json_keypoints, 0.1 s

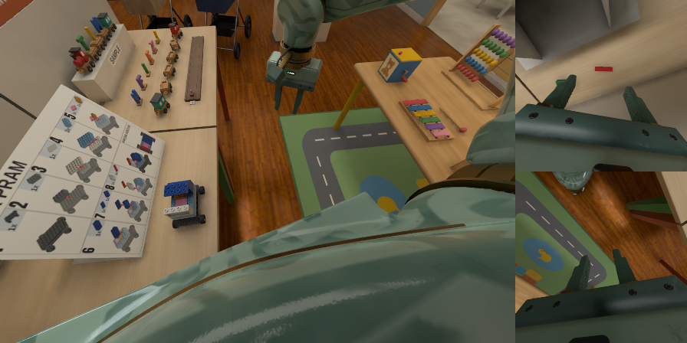R 440 -240 230, 0 0 -100, 66 75 0, 39. L 470 490 200, 1 -5 -100, -62 78 -5, 81. Base. Camera 120 -24 555, 44 -18 -88, -38 -93 0
{"right": {"points": [440.6, -239.8, 349.8, 420.6, -261.7, 229.8, 459.9, -217.4, 229.8]}, "left": {"points": [468.4, 496.4, 320.3, 438.6, 529.8, 198.0, 501.6, 451.1, 202.9]}, "base": [0.0, 0.0, 0.000]}

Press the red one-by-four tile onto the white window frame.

{"right": {"points": [440.5, -239.9, 349.7, 420.5, -261.8, 229.7, 459.8, -217.5, 229.7]}, "left": {"points": [476.6, 508.9, 265.2, 441.6, 542.8, 143.9, 513.1, 467.4, 146.7]}}
